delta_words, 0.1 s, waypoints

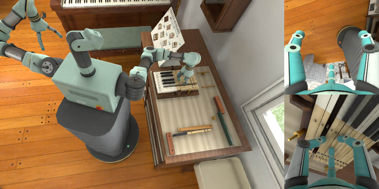R 366 1007 671, 0 100 -5, -13 5 99, 35, tips 0 -25 147, 23 13 147, -22 12 147. L -582 782 814, 0 100 0, 91 0 42, 142, tips 0 82 147, 71 -41 147, -71 -41 147. Base. Camera 1082, 4 88 47, 100 -5 0

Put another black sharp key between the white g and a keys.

R right 3 up 48 near 29 tipnear 1 close 13t500506498i492496497m509495497 L right 1 tipaway 0 B500500500
